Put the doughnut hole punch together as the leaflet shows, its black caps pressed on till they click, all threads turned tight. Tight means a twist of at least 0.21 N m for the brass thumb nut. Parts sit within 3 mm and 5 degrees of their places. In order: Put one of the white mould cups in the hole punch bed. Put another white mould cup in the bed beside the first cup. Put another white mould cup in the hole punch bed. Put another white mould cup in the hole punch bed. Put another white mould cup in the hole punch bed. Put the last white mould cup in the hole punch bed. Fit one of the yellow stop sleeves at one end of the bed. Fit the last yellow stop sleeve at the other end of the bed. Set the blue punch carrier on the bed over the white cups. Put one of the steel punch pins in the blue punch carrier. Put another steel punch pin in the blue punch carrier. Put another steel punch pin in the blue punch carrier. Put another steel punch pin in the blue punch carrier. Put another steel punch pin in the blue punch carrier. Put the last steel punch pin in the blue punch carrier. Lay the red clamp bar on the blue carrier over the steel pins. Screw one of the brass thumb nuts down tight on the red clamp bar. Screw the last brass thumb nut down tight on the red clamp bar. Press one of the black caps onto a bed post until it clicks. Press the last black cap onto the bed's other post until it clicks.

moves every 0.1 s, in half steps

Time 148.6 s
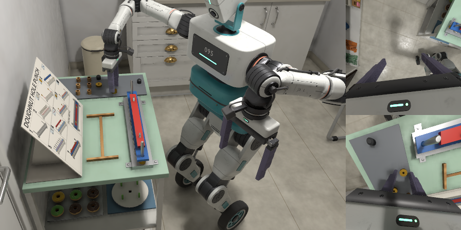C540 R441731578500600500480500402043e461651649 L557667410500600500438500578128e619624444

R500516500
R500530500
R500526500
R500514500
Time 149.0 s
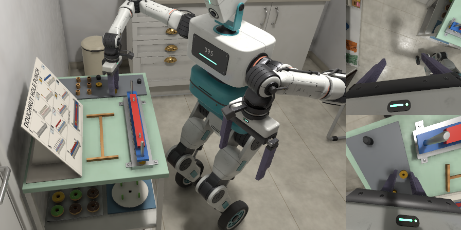C540 R441736578500600500479500402043e461652649 L557667410500600500438500578128e619624444

hold
hold
R500500500500500500475
hold
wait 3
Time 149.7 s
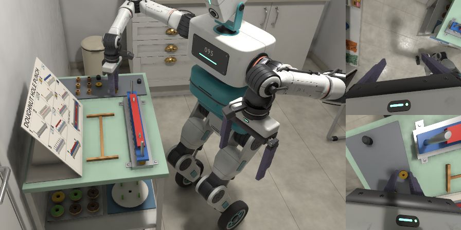C540 R441736578500600500479500402029e461652649 L557667410500600500438500578128e619624444

hold
hold
hold
R500488500
R504476498500498500500
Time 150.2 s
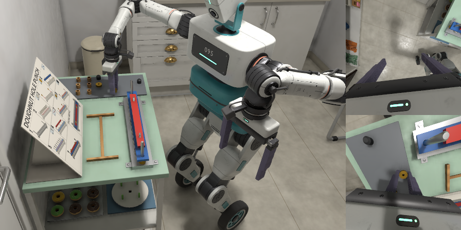C540 R441734578500600500480500402029e461652649 L557667410500600500438500578128e619624444

R511466486500488500500
R521460473500478500500e491478480
R530460460500470500500
R537462452500466500500
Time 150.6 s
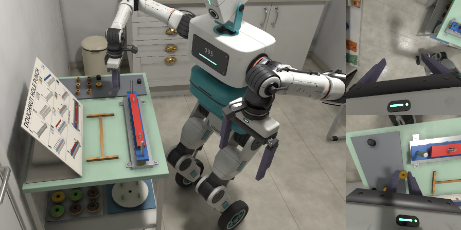C540 R447726571499600500498500400029e459648646 L557667410500600500438500578128e619624444

R540464448501464497500
R540466448499464498500
R539466447500464500500
R539466447500462500500
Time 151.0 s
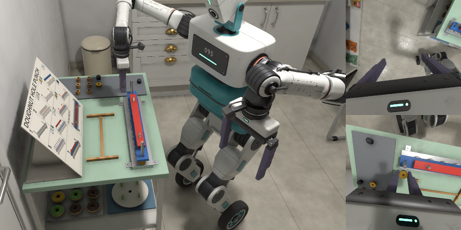C540 R456718559499600501526501404029e455642635 L557667410500600500438500578128e619624444

R540468448499462498500e487468449
R540468448499464498500
R539468451500464500500
R534474455500464500500
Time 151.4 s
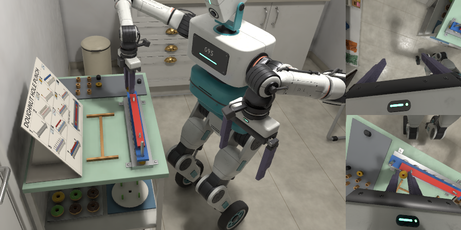C540 R465711548499600501553501415029e452636623 L557667410500600500438500578128e619624444

R527484463499464498500
R521494473499464498500
R512504483498470501500
R506512493498478501500
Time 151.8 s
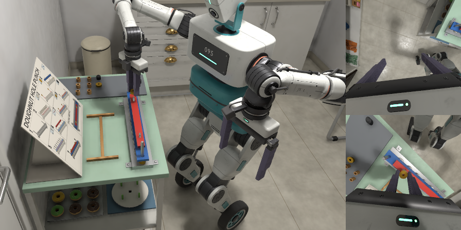C540 R469710543500600500572500431029e451634616 L557667410500600500438500578128e619624444

R500512500500488500500
R498508501e500498500
Re502494499
R500502500
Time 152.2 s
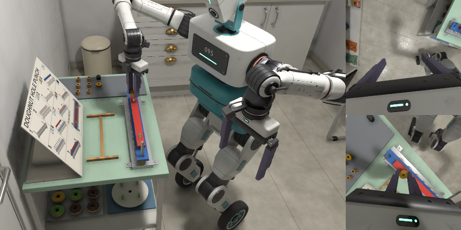C540 R468712543500600500575500433029e451635615 L557667410500600500438500578128e619624444

hold
hold
hold
R500506500
R501512502
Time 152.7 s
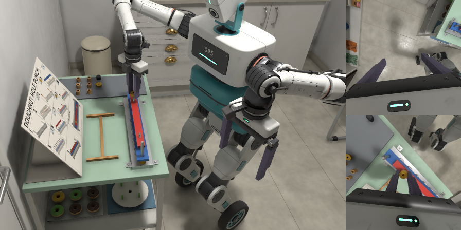C540 R468713543500600500575500433029e451635615 L557667410500600500438500578128e619624444

R499514503
R498514501
R500518500
R502520499
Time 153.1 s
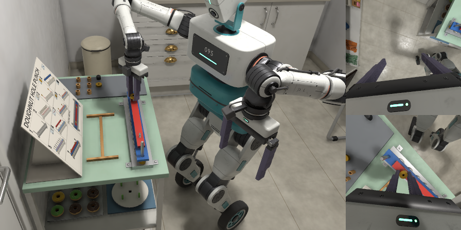C540 R468717543500600500574500433029e450637615 L557667410500600500438500578128e619624444

R502512499
R500504500
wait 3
R500502500
hold
hold
R500502500500546500500
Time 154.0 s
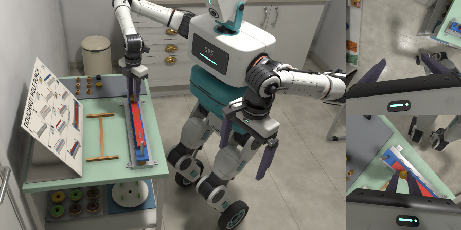C540 R468718543500600500575500433029e450637615 L557667410500600500438500578128e619624444

R500502500500592500500e502492499
R500502500500608500500
R500502500500610500500e504486498
R500502500500608500500
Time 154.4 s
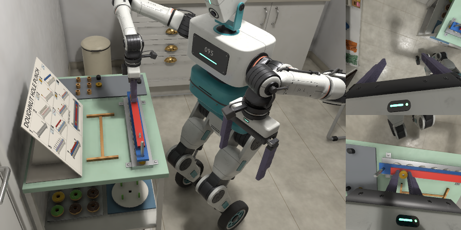C540 R468718543500600500507500400029e451635614 L557667410500600500438500578128e619624444

R499502498500608500500
R499502498498610501500e505486497
R499502498498610501500
R499502498500608500500
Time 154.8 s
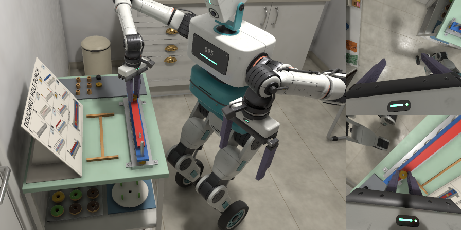C540 R468718543500600500431500428029e452632614 L557667410500600500438500578128e619624444

R499502498500608500500e505486496
R499502498498608501500
R499502498498608501500
R499502498500608500500e506484495
